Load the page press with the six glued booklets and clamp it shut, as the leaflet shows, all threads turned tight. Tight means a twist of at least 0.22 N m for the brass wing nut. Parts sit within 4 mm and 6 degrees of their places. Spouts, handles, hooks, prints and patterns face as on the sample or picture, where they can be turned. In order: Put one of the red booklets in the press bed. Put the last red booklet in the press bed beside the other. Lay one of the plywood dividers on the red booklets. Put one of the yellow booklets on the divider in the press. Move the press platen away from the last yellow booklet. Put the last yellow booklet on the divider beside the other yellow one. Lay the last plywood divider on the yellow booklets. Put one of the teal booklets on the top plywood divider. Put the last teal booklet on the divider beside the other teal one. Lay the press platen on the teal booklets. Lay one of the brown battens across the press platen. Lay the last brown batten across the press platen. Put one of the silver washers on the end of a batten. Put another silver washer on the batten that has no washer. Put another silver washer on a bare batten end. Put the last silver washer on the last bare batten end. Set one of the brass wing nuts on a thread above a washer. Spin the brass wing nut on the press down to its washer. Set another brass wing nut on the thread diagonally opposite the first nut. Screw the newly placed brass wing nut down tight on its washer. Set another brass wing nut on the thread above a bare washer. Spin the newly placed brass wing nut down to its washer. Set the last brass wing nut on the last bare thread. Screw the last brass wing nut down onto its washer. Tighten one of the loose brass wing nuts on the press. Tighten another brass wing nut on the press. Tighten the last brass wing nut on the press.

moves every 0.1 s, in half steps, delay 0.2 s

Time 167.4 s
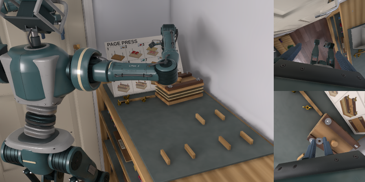C526 R542642594499600499533502594023e530610521 L386606641500600499596500473110e315563619

R572502576500544498500e502492588 Le498496500
R572502574500544498500e494490590
R570504572500542498500
R560514562500536498500
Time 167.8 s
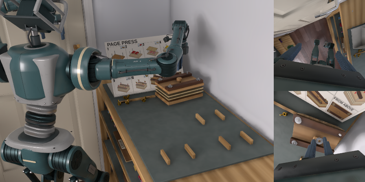C526 R555642608499600498559502581023e531608541 L386606641500600499596499473110e315563619

R546526548500528496500
R528532526502516496500
R512532510502506498500
R504522502500502498500
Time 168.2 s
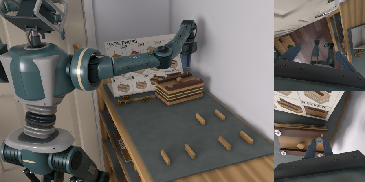C526 R565646618499600499574502567023e528608556 L386606641500600499596499473110e315563619

hold
hold
hold
hold
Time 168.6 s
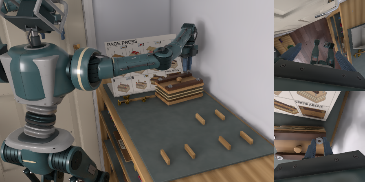C526 R565649619500600499575501566023e528609556 L386606641500600499596499473110e315563619

R502502500
R502506500
R502510502
R502510502502500500500
R500510500
R500510498
